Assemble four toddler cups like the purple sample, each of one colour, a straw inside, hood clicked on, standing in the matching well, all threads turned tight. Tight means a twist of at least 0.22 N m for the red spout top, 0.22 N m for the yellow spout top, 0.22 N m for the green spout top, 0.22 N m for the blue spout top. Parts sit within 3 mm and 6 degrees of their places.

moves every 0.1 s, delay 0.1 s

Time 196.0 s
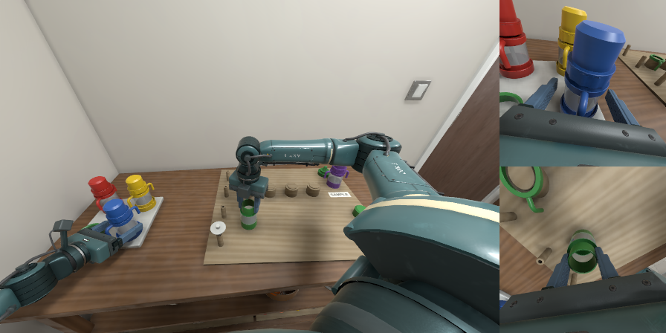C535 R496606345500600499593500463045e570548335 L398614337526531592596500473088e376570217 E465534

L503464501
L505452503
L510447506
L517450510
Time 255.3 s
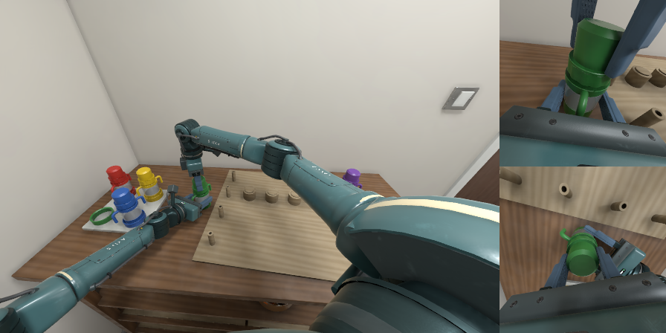C535 R449602372500600500533500406049e515552337 L451620373540531586591499458057e410577259 E465534

hold
R500501499500500500500
hold
hold
R501501499500500500531
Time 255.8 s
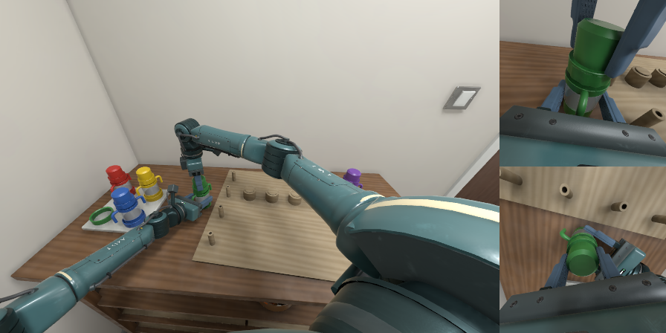C535 R449602371500600500533500405049e515552337 L451619373540531586591499458057e410577258 E465534

R501500499
hold
R500498501
R500490500
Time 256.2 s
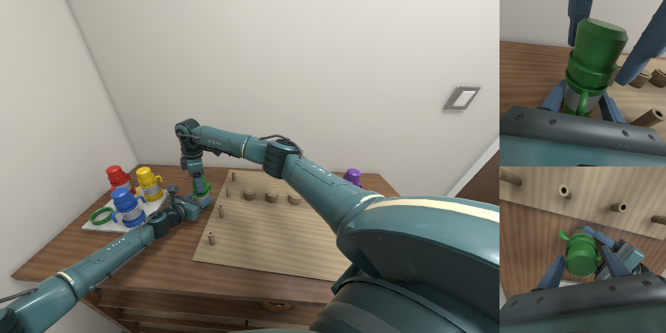C535 R449602371500600500533500405072e516552337 L451619373540531586591499458057e410577258 E465534

R500480500
R502468500
R505459499 L499500500
R515459495 L499492500
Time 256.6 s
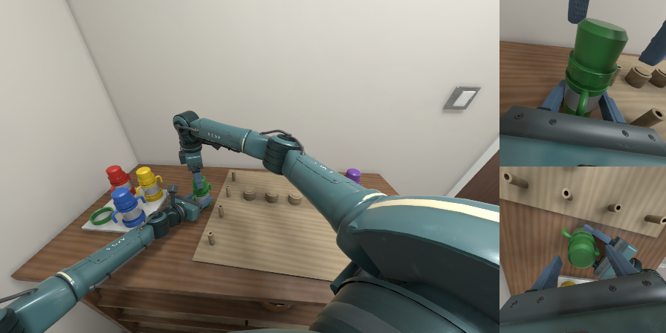C535 R450593371500600500533500405080e516548338 L451620373540531586591499458057e410577258 E465534

R526465492 L498480500500500501500
R535474490e539490509 L496464500
R540483488 L491454498500499500500
R542488486 L482451495500498500500
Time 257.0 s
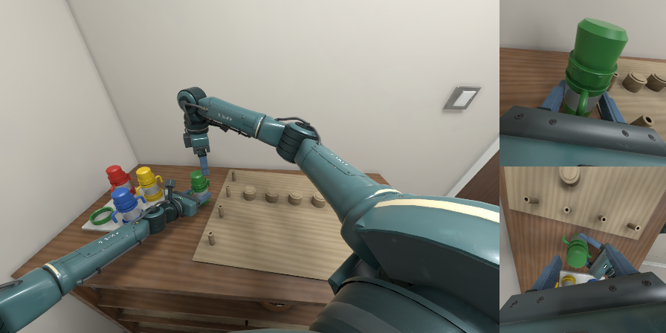C535 R460578368500600501533501405080e527542341 L450612373539531586591500458057e405569259 E465534

R539490487 L475454493500497500500
R529493490 L468459492500497500500
R519496494 L462464491500496500500
R509499497 L457470490501496500500
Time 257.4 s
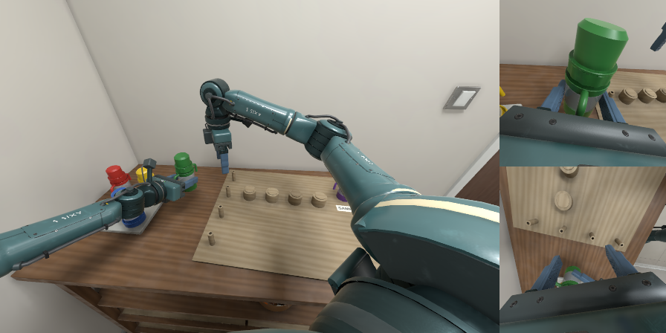C535 R476573363499600501533501405080e544542342 L439592370535532588593500463057e394550256 E465534

L455475489501495499500
L452479489500495499500
L451482489500495500500
L449486488500494501500
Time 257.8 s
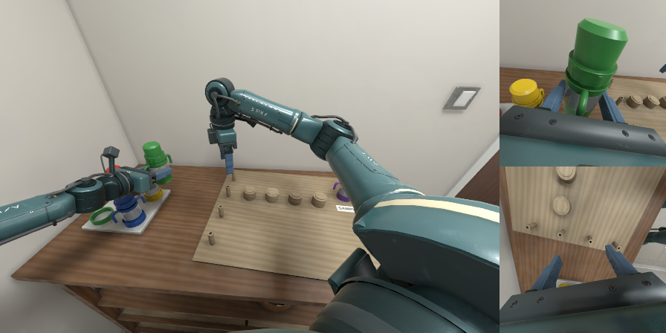C535 R478573362500600500533500405080e546542341 L420581366529531590595499470057e385540247 E465534

R500500500 L449489487500494500500
L448492487500494500500
Re506475498 L447496488500494500500
L447503488500494500500
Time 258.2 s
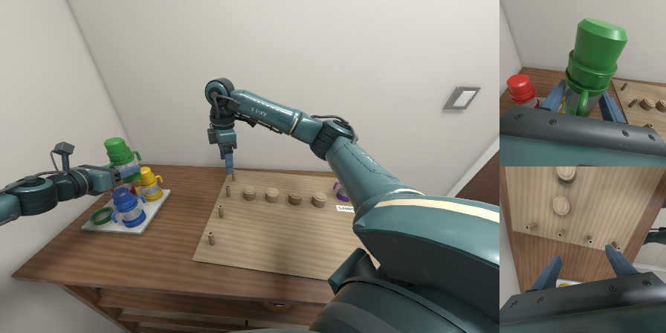C535 R478573362500600500533500405080e546542341 L397576360521531593598500478057e379536238 E465534

L449510487500495500500
L453519489500495500500
L457528490500495500500
L465538491500495500500
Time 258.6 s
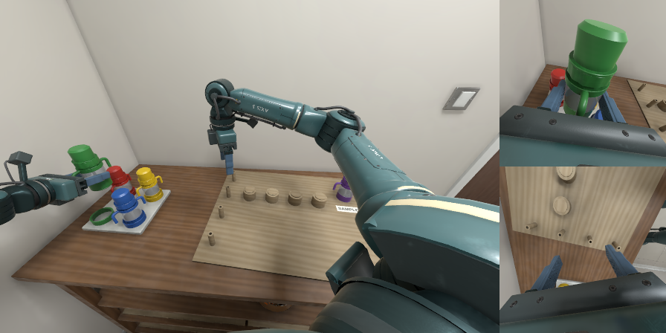C535 R478574362500600500533500405080e548536341 L375580355514532594599500486057e376542232 E465534

L475545494
L485547497500498500500e508536505
L491543498e510531506
L495532499e510524505
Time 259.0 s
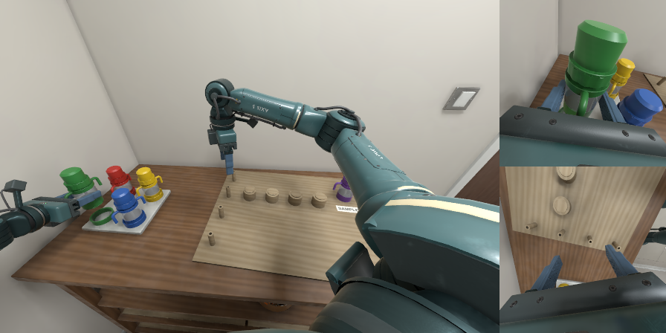C535 R478574362500600500533500405080e548536341 L364598352509532594600499490057e378557232 E465534

L498520499e507515504
L500509500e503506502
Le501501500
hold
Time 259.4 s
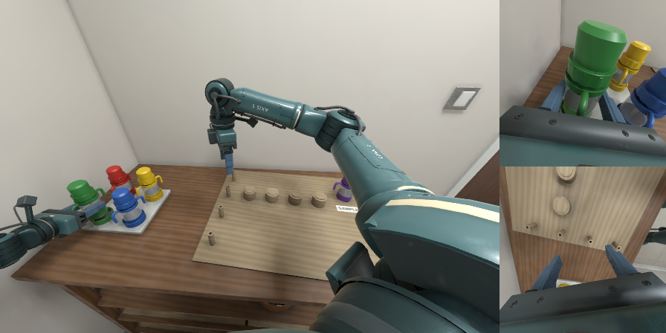C535 R478573362500600500533500405080e548536341 L362608352509531595600500491057e381564234 E465534

hold
hold
L500502501
L500503503
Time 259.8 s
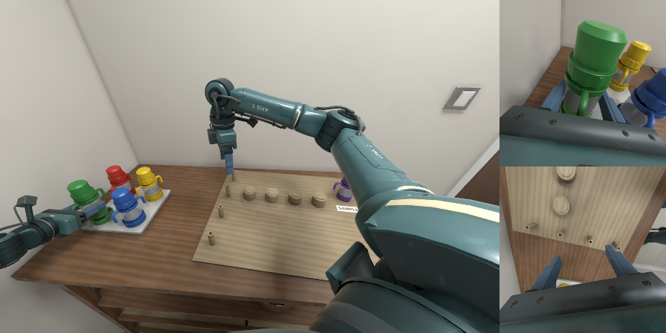C535 R478573362500600500533500405080e548536341 L362608352509531595600500491057e381564234 E465534

L501503503
L501503503
L500503503
L500503503
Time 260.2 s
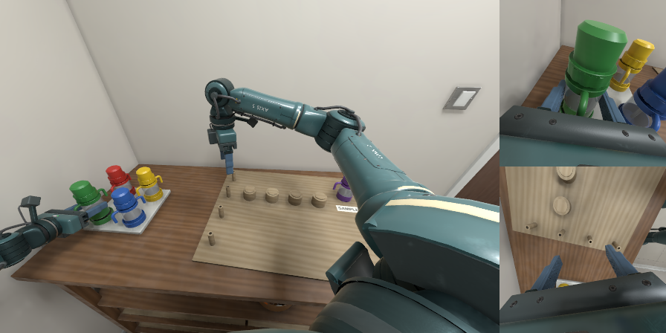C535 R478573362500600500533500405080e548536341 L362610353509531595600500491057e382565235 E465534

L500504502
L501505501
L500505500
L500505500
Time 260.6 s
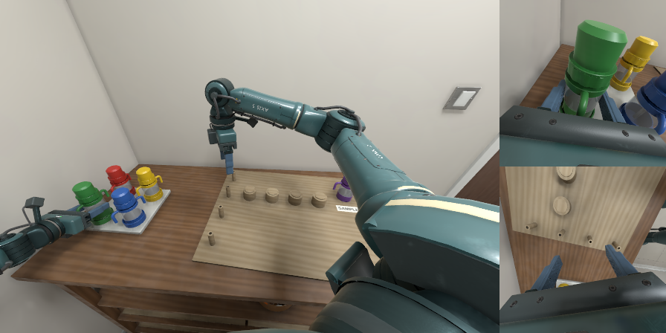C535 R478573362500600500533500405080e548536341 L363612354509531595600500491057e383567237 E465534

L500506500
L500505500
L500505500
L500505500
